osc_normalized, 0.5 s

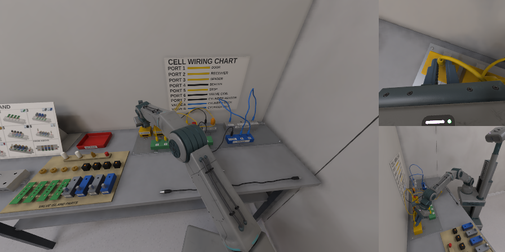R 575 619 83, 42 43 -80, 72 -70 0, 13. Base. Head 14 37. Camera 7 171 579, 77 20 -61, 25 -97 0

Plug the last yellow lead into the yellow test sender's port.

[-0.002, -0.002, -0.077, 0.000, 0.000, 0.000, 1.00, 0.000, 0.000, 0.000, 0.000, 0.000]
